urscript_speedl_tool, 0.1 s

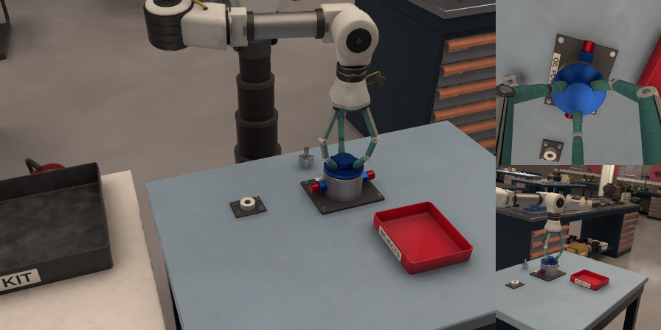R 189 644 949, 0 100 0, 4 0 -100, 37, tips 0 -24 198, 21 13 198, -23 12 198. Camera 730, -2 56 83, 100 4 0

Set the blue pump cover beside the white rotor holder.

speedl(in_tool([-0.003, -0.005, -0.002, -0.01, -0.03, -1.98]), a=5)
rq_move(223)
set_thumb([0.000, 0.000, 0.000])
set_index([0.011, 0.007, 0.005])
set_middle([-0.010, 0.011, 0.005])
